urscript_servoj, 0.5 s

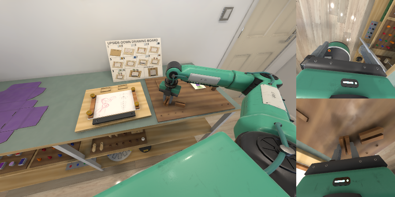R joints 77 66 -77 123 -94 94 -73, 471 -312 33, 0 0 -100, -78 -63 0, 29. L joints 98 130 -94 128 -92 95 -103, 200 602 44, 0 -1 -100, 98 -19 0, 110. Torso joints 496. Base. Head -23 46. Camera 126 -31 488, 64 -27 -72, -39 -92 0
servoj([1.3423, 1.1508, -1.3431, 2.1431, -1.6410, 1.6362, -1.2671]) # right
rq_move(188) # right
servoj([1.7123, 2.2695, -1.6345, 2.2266, -1.6026, 1.6608, -1.8019]) # left
rq_move(0) # left
set_torso([0.496])
set_base([0.000, 0.000, 0.0000])
set_head([-0.4039, 0.7972])

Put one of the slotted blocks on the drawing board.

servoj([1.4497, 1.0294, -1.3305, 2.0692, -1.5632, 1.7191, -1.1353]) # right
rq_move(255) # right
servoj([1.7122, 2.2678, -1.6281, 2.2260, -1.5984, 1.6662, -1.8010]) # left
set_torso([0.493])
set_base([0.000, 0.000, -0.0003])
